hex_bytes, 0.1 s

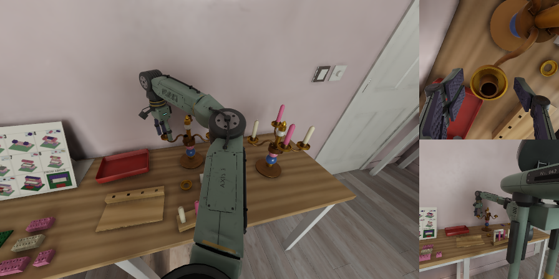R -210 378 554, 2 100 -1, 68 -2 -73, 70. Base. Camera 561, 0 59 80, 100 0 0

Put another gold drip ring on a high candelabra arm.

8028037878008008006A2800800800
